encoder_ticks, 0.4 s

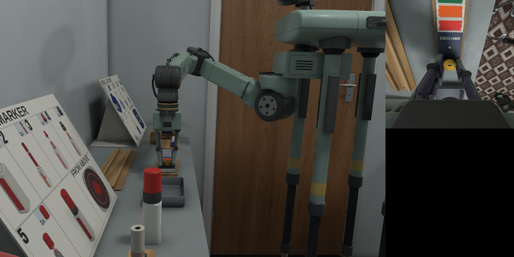R joints 40 111 -86 124 110 -81 169, 579 164 56, 0 0 -100, -100 -7 0, 26. Torso joints 574. Base. Camera 490 1203 359, 1 -98 -20, -100 -2 3
2502,3315,1066,3460,3298,1125,3972,26,574,0,0,2048

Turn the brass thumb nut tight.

2502,3316,1065,3460,3298,1125,3974,41,574,0,0,2048
